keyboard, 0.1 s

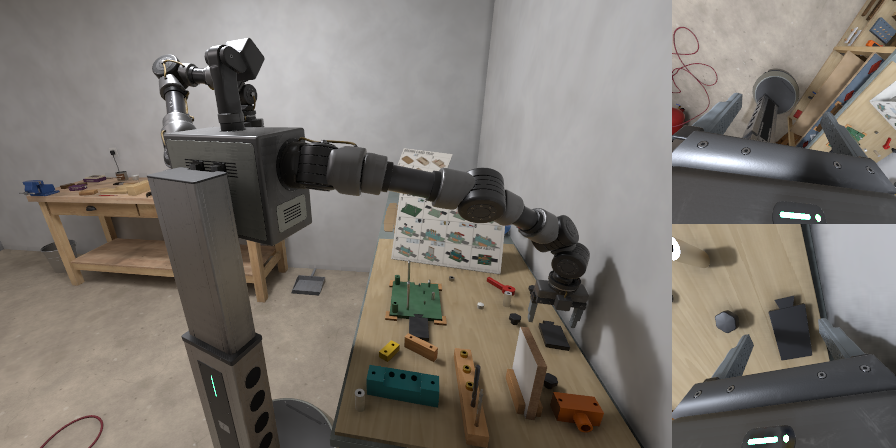R 572 627 761, 4 99 14, 95 0 -30, 92. L -339 203 1308, 0 100 0, 100 0 6, 110. Base. Camera 691, -2 37 93, 100 5 0

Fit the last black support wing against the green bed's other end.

R> f3 s1
